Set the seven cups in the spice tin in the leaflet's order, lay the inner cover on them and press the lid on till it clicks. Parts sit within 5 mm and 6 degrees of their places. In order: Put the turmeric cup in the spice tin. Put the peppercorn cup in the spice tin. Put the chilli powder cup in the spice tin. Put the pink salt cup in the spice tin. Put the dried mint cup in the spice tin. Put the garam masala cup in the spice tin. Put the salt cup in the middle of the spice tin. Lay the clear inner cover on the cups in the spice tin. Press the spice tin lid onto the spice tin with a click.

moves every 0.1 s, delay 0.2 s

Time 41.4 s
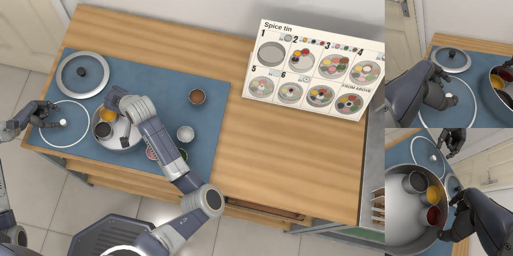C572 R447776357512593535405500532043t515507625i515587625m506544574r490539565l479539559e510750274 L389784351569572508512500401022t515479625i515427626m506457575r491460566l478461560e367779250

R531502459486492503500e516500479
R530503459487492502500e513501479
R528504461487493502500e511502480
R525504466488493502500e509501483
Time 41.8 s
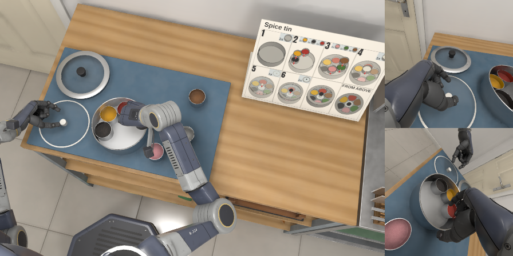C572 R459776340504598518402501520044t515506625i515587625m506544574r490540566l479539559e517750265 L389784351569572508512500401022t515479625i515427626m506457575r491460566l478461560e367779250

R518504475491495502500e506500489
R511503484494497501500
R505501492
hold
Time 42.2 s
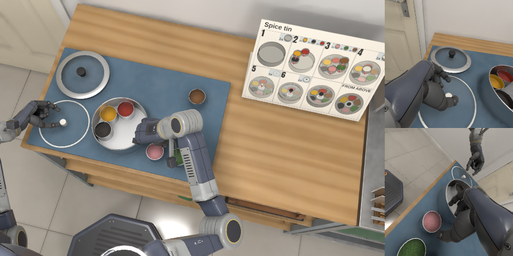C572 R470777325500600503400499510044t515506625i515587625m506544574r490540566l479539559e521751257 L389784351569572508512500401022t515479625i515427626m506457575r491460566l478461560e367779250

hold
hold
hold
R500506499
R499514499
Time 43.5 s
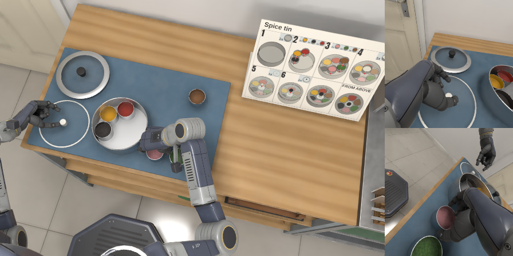C572 R471791323499600500400499509035t515511625i515581625m506544574r490540566l479539559e518756253 L389784351569572508512500401022t515479625i515427626m506457575r491460566l478461560e367779250

Rt500505499i501493499m500500498r500500498l500501498
Rt500509499i501488499m500500497r500500497l500500497
Ri501489499m500500497
R500493499t501512499i501487499m500500497r500500497l501500497
R500484499m500500497r500500497
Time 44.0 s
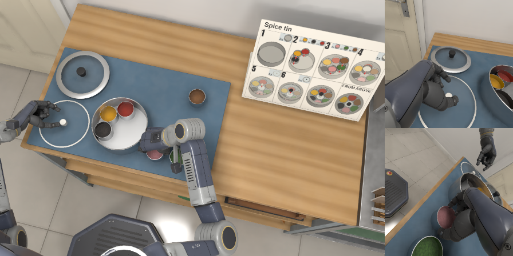C572 R471791323500600500400500509035t515512624i515580625m506544572r490540564l479539558e518756253 L389784351569572508512500401022t515479625i515427626m506457575r491460566l478461560e367779250

R499471499m500500497l501501498e508487508
R497460500500501500500m500500497r500500497l500500498e510483512
R487459503500502500500e506484518
R473466505500503500500t500513499m500500497r500501497l500500498e500487523
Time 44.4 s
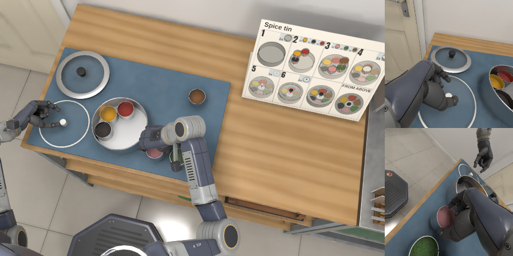C572 R471781323500600500400500509034t515512624i515579626m506544568r490540561l479540555e521751256 L389784351569572508512500401022t515479625i515427626m506457575r491460566l478461560e367779250

R460481508500503500500e492492525
R452495511500503500500m500500497l500501498e485497526
R451501511500503500500m500501498r499501498e483498526
R456502510500503500500e483498524
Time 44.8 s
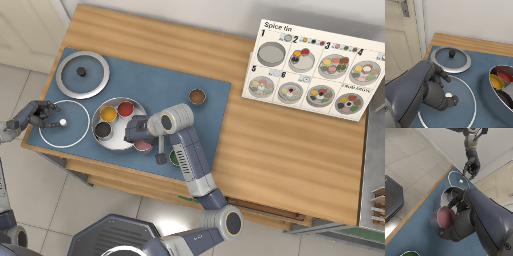C572 R460770326500600500401500513034t515512624i515579626m506544565r491541558l479540552e520748264 L389784351569572508512500401022t515479625i515427626m506457575r491460566l478461560e367779250

R468501507e487499517
R481500503501501501500m500501499r500502499l500501500e492499509
R492499501501501501500
R498499499
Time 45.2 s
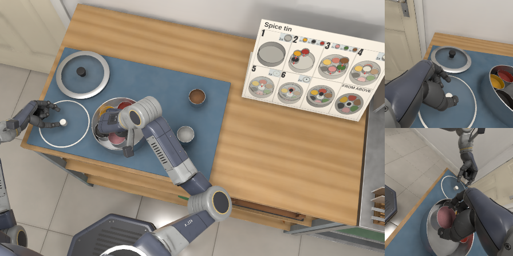C572 R441771331500600499401500516035t515512624i515579626m506545563r490542556l478541551e512746275 L389784351569572508512500401022t515479625i515427626m506457575r491460566l478461560e367779250

hold
hold
R500507499
R500515499
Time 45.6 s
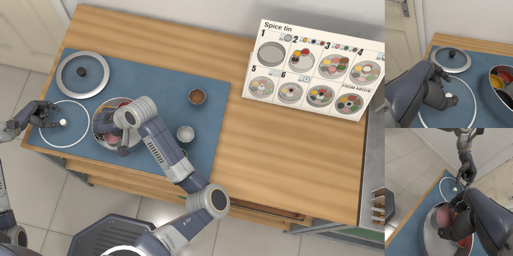C572 R439771331499600500401499517035t515512624i515579626m506545562r490543556l478542551e512747275 L389784351569572508512500401022t515479625i515427626m506457575r491460566l478461560e367779250

R500523498
R500529498
R498528498
R496524498
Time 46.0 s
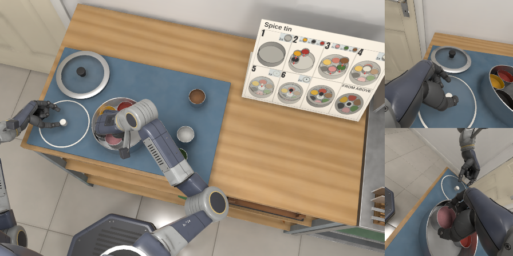C572 R439779331499600500401499517035t515512624i515579626m506545562r490543556l478542551e510751271 L389784351569572508512500401022t515479625i515427626m506457575r491460566l478461560e367779250

R497518498
R498512498t501509499i500491499
R500506499t500503500i500497500
R500502499t500499500i500501500
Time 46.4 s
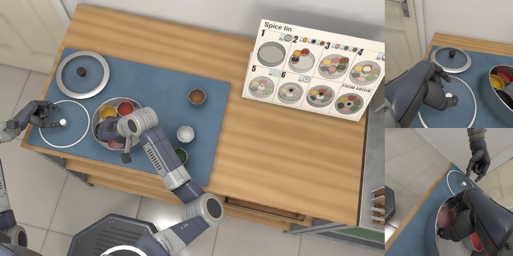C572 R438788331499600500401499517035t515512624i515579626m506545562r490543556l478542551e509755269 L389784351569572508512500401022t515479625i515427626m506457575r491460566l478461560e367779250

Rt500498500i501502500
Rt500498500i500502500
hold
Ri500501500
Rt500501500i500502500m500499504r500498504l500500502
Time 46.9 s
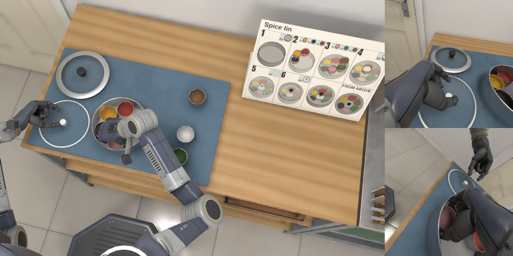C572 R438790330499600500401499517039t515509624i515582626m506545562r490543556l478542551e508755268 L389784351569572508512500401022t515479625i515427626m506457575r491460566l478461560e367779250

Rm500499506l500499503
Ri500501500r500498507l501497504
Rm500500506l501498505
R500498499m500499505r500499504
R500493499r500500502
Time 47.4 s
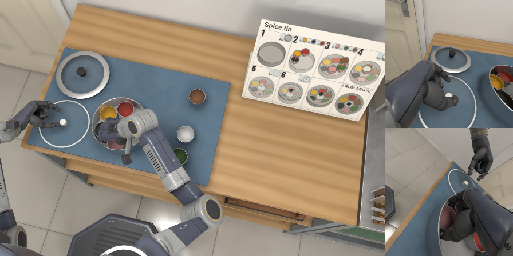C572 R438790330499600500401499517039t515510624i515583626m506544568r490541561l478539555e508755268 L389784351569572508512500401022t515479625i515427626m506457575r491460566l478461560e367779250

R500485499t500496500i500504500l500500502e505492506
R500471499500503500500m500500501r500500501
R503463499500507500500m500500501r500500501
R514472496500512500500m500500501r500500501
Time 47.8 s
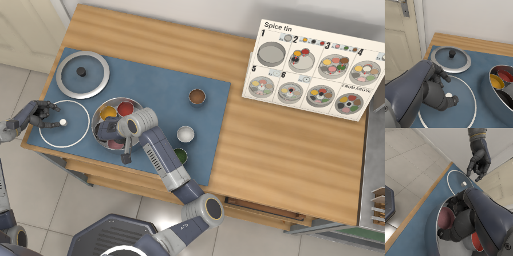C572 R438785330499600500402499518041t515508625i515585626m506543573r490541564l479539558e510752270 L389784351569572508512500401022t515479625i515427626m506457575r491460566l478461560e367779250

R527486493500516500500m500500501r500500501
R534496491500518500500
R538500491500518500500e513508467
R539501490499518500500
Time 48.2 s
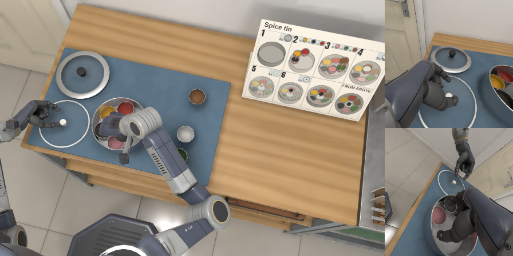C572 R444775329499600500406499534044t515506624i515587626m506543574r490540565l478539559e514752266 L389784351569572508512500401022t515479625i515427626m506457575r491460566l478461560e367779250

R539501491499518499500
R538502491500518499500
R538502491500518500500
R538502491500517500500
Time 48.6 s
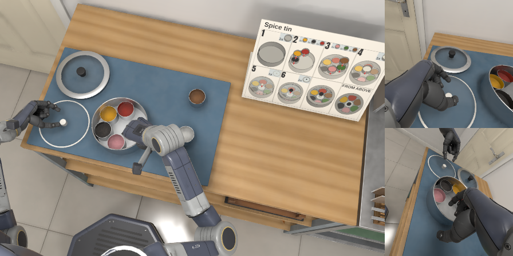C572 R464776325499600500421499562044t515506624i515587626m506543574r490540566l478539559e517758247 L389784351569572508512500401022t515479625i515427626m506457575r491460566l478461560e367779250

R537502491500517499500e498506474
R536502491500517499500e497505476
R533502492499516500500e495505479
R524502494499512500500e496503486
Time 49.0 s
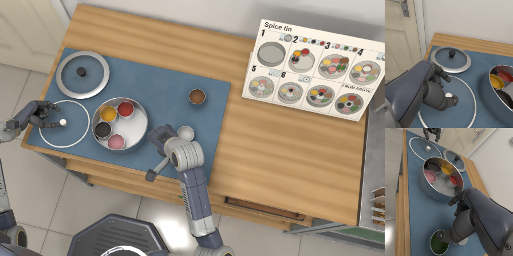C572 R479777321499600501438499579044t515506624i515587626m506543574r490540566l478539559e516761237 L389784351569572508512500401022t515479625i515427626m506457575r491460566l478461560e367779250

R515501496500508499500
R507500498
hold
hold
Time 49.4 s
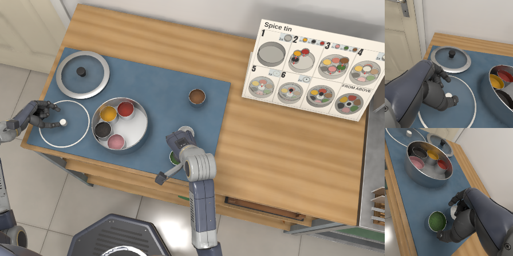C572 R491778319499600501455499589044t515506624i515587626m506543574r490540566l478539559e514763230 L389784351569572508512500401022t515479625i515427626m506457575r491460566l478461560e367779250

hold
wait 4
R498506499
R498513499
R499521499
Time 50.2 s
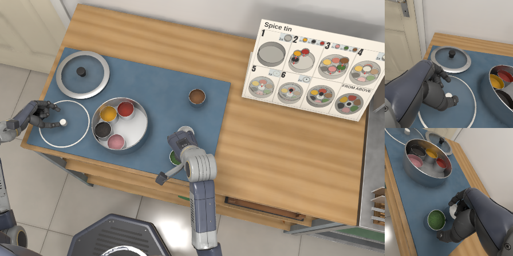C572 R491778319500600500455500589044t515506624i515587626m506543574r490540566l478539559e513764229 L389784351569572508512500401022t515479625i515427626m506457575r491460566l478461560e367779250

R499525500
R499520499
R499512499t500504500i500497500
R500507499t500511500i500489500
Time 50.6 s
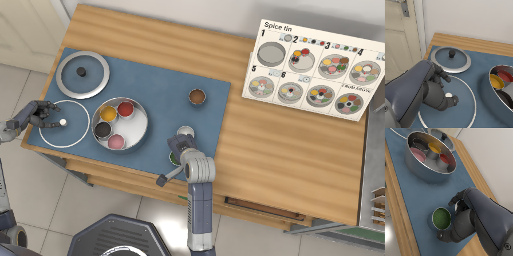C572 R490788319500600500455500589044t515506624i515587626m506543574r490540566l478539559e507767226 L389784351569572508512500401022t515479625i515427626m506457575r491460566l478461560e367779250

R500505499t500511500
Rt500502500i500499500
Rt500504500i501496500m500500499r500500499l500500499
Rt500509499i501491499m500500497r500500497l501500497
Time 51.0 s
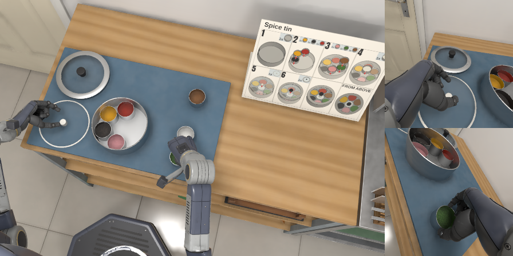C572 R490791319500600500455499589035t515512625i515581626m506543574r490540566l478539559e506768225 L389784351569572508512500401022t515479625i515427626m506457575r491460566l478461560e367779250

Rt500510499i501490499
R499499499t500512499i501488499m500500497r500500497
R499493499i501488499m500500497r500500497l501501498
R499484499500501500500t501512499m500500497l501501498
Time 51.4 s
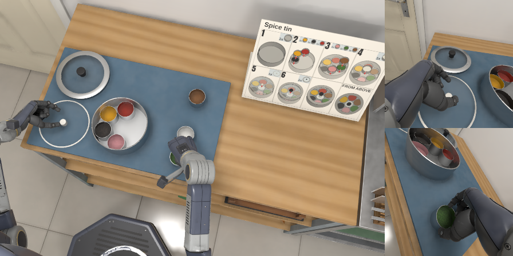C572 R491791319500600500455500589034t515513624i515580626m506543571r490540563l479539556e506768225 L389784351569572508512500401022t515479625i515427626m506457575r491460566l478461560e367779250

R499471500500506500500m500500497r500500497l500500498
R498463500500511500500m500500497r500500497l500500498e516491512
R493467502500515500500e513492514
R486476505500518500500m500500497r500501498l500501498e506496518
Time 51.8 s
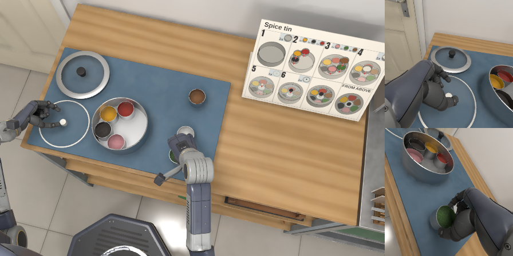C572 R490782319500600500461500592034t515513625i515580626m506544568r490540560l479540554e509767228 L389784351569572508512500401022t515479625i515427626m506457575r491460566l478461560e367779250

R480485508500518500500e500499521
R477491510500518500500e497500524
R475494510500519500500m500501498r499501499l500501499e496500527
R474495510501519500500e496499530
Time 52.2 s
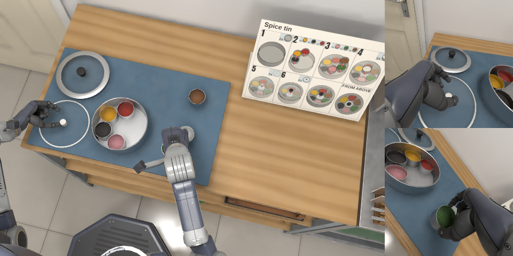C572 R483772323500600500490500599034t515513625i515580626m506544564r490541558l479541552e512764238 L389784351569572508512500401022t515479625i515427626m506457575r491460566l478461560e367779250

R475495510501518500500e494497533
R475495510500518500500r500501499e492495536
R475497510500518500500e489493537
R475498511500518500500
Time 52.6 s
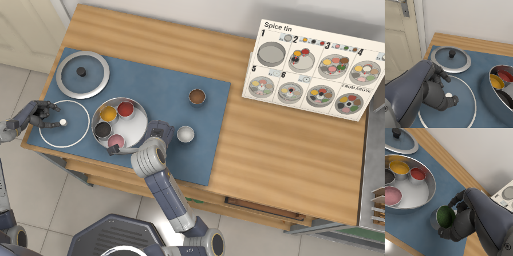C572 R472770328500600500518500598034t515513625i515580626m506545563r490542557l478541551e509763252 L389784351569572508512500401022t515479625i515427626m506457575r491460566l478461560e367779250

R475499510500518500500
R475500510500518500500
R476501510500518500500
R478500509501517500500
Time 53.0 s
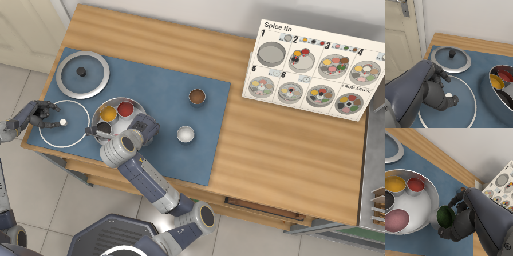C572 R462770332500600500542500591034t515513625i515580626m506545563r490542556l478541551e504761265 L389784351569572508512500401022t515479625i515427626m506457575r491460566l479461560e367779250

R483500506501512500500
R490500503500507500500
R496500500
R499499499500501500500
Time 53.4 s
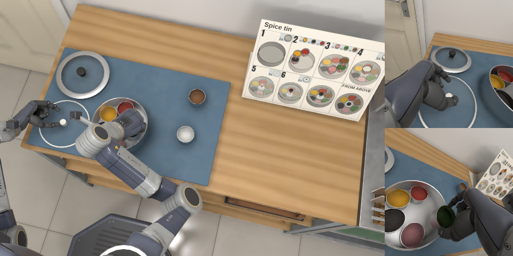C572 R453770336500600501560499580034t515513625i515580626m506545563r490542556l478541551e494758276 L389784351569572508512500401022t515479625i515427626m506457575r491460566l478461560e367779250

hold
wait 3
R501500499
hold
hold
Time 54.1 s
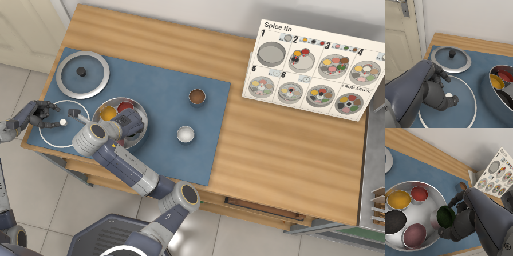C572 R453770336500600500562500578034t515513625i515580626m506545563r490542556l478541551e493758277 L389784351569572508512500401022t515479625i515427626m506457575r491460566l478461560e367779250

hold
R501506499
R501515500
R500524500e503508488
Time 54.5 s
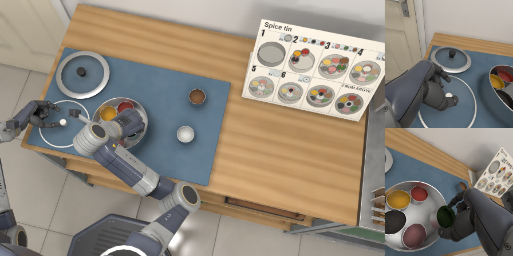C572 R453771336500600500562500578034t515513625i515580626m506545563r490542556l478541551e493758277 L389784351569572508512500401022t515479625i515427626m506457575r491460566l478461560e367779250

R500529499e503509485
R500528496e501511484
R499523494e500510486
R499517496
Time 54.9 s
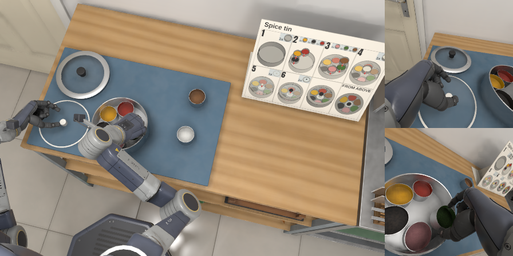C572 R453784336500600500562500578034t515513625i515580626m506545563r490542556l478541551e493763270 L389784351569572508512500401022t515479625i515427626m506457575r491460566l478461560e367779250

R500512498t501510499i500491499
R500507499t500503500i500497500
Rt500499500i500501500
R500500499t500498500i501502500
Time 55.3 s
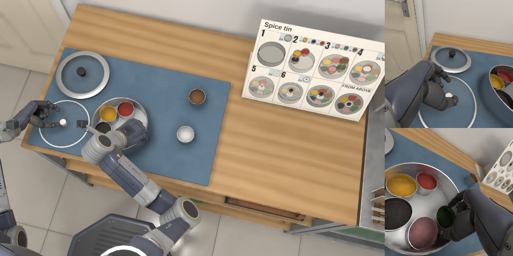C572 R453790335500600500562500578035t515513625i515580626m506545563r490542556l478541551e493765267 L389784351569572508512500401022t515479625i515427626m506457575r491460566l478461560e367779250

Rt500498500i500502500
Ri500501500
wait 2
R500493499
R500484499t500495500i500505500m500500501r500500501l500500501
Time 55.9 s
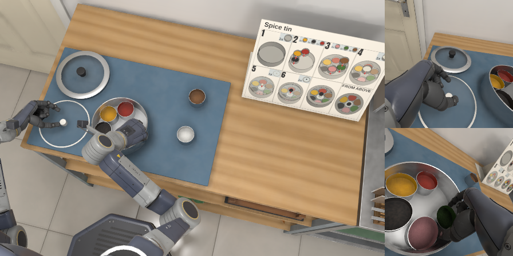C572 R453790335500600500562500578038t515510625i515583626m506545563r490542556l478541551e493765267 L389784351569572508512500401022t515479625i515427626m506457575r491460566l478461560e367779250

R500472499500497500500t500496500m500499506r500500503l500500503
R503464501500494500500m500498507r500499503l500499503
R515472509500489500500i500501500m500499507r500498507l501498505e516487507
R527485518500484500500m500500506l500499503
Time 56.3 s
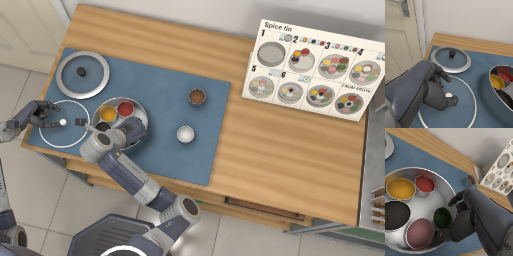C572 R453781336500600500560500580043t515507625i515587626m506544566r490542558l478541553e494762271 L389784351569572508512500401022t515479625i515427626m506457575r491460566l478461560e367779250

R536495524500482500500r500500504l500500503
R539500526500482500500r500500502l500500502
R540501527500483500500r500500502
R540501527501483501500m500500501
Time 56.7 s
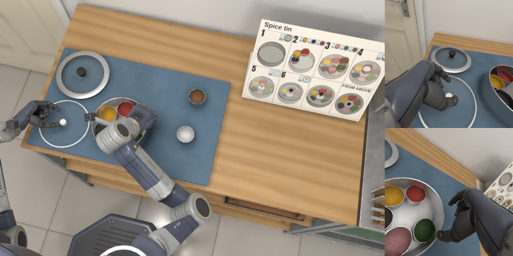C572 R466775344500600500539500592044t515506625i515587626m506543573r490541564l478540557e505758268 L389784351569572508512500401022t515479625i515427626m506457575r491460566l478461560e367779250

R540501527501482501500l501500501e521488494
R540501527501482500500e520484499
R540502528501482500500
R540503527501482500500l500499501
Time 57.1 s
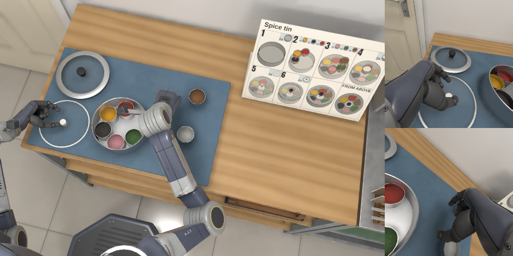C572 R483776357500600500512500599044t515506625i515587626m506543574r490540566l479540559e514753265 L389784351569572508512500401022t515479625i515427626m506457575r491460566l478461560e367779250

R538502526501483500500
R533502523501485500500
R524502517500489500500
R515501510500493500500
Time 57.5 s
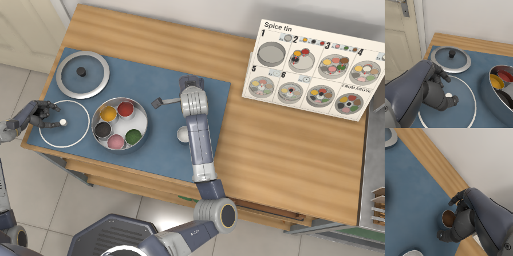C572 R501777369500600500486500599044t515506625i515587626m506543574r490540566l479539560e518745270 L389784351569572508512500401022t515479625i515427626m506457575r491460566l478461560e367779250

R506500504
R501499500501499500500
hold
hold
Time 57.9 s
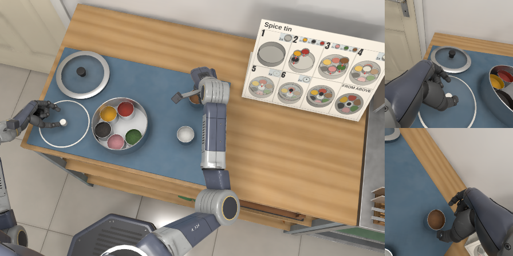C572 R507778373500600500476500597044t515506625i515587626m506543574r490540566l479539560e518743272 L389784351569572508512500401022t515479625i515427626m506457575r491460566l478461560e367779250

R499500499
hold
R498500499
hold
hold
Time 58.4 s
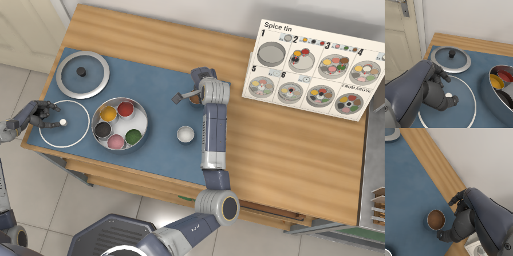C572 R507778373500600500476499597044t515506625i515587626m506543574r490540566l479539560e518743272 L389784351569572508512500401022t515479625i515427626m506457575r491460566l478461560e367779250

hold
R499506499
R499513499
R499520499
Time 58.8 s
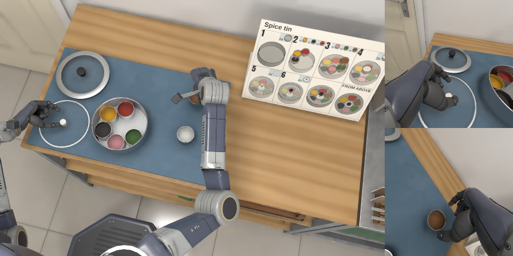C572 R506778373500600501476499597044t515506625i515587626m506543574r490540566l479539560e518743272 L389784351569572508512500401022t515479625i515427626m506457575r491460566l478461560e367779250

R500524499
R500520499
R499512499t500503500i500497500
R499506499t500511500i500489500
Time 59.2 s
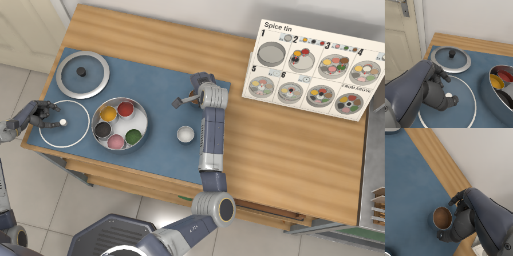C572 R506788373500600500476500597044t515506625i515587626m506543574r490540566l479539560e515747271 L389784351569572508512500401022t515479625i515427626m506457575r491460566l478461560e367779250

R499504499i500489500
Rt500499500i500500499
Rt500503500i500497500m500500499r500500499l500500499
Rt501508499i501493499m500500497r500500497l501500497
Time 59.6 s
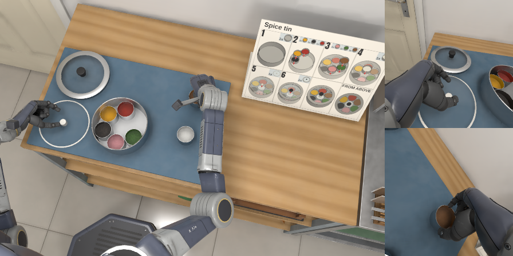C572 R506791373500600501476499597035t515512625i515581626m506543574r490540566l479539560e515748271 L389784351569572508512500401022t515479625i515427626m506457575r491460566l478461560e367779250

Rt501511499i501490499
Rm500500497r500500497l501501497
Rt501512499i501488499m500500497r500500497l501501497
R500498499m500500497
Rt500512499m500500497r500500497l500500498
